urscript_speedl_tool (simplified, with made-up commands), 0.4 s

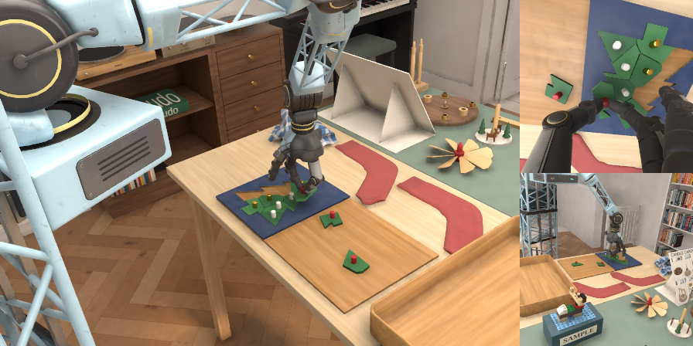R 47 782 1201, -4 100 4, -64 -5 77, 6, tips 0 -17 175, 30 97 176, 0 13 178, -30 94 176. Camera 861, -5 52 85, 100 9 0

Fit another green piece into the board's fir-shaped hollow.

speedl(in_tool([-0.034, 0.188, 0.023, 0.00, 0.07, -1.21]), a=5)
rq_move(255)
set_thumb([0.000, 0.000, 0.000])
set_index([0.000, 0.000, 0.000])
set_middle([0.000, 0.000, 0.000])
set_ring([0.000, 0.000, 0.000])
